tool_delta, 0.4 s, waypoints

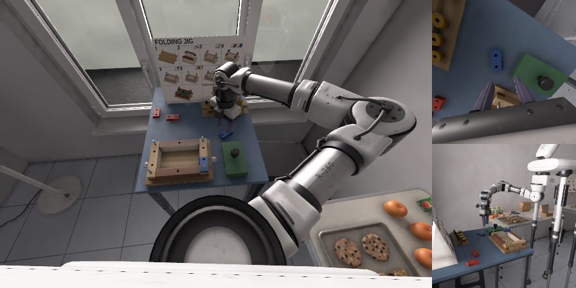R 33 516 453, 0 100 0, 72 0 -70, 42. Base. Head 1 55. Camera 619, 0 82 58, 100 0 0

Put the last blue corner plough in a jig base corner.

R541486532500501523500 B500500500
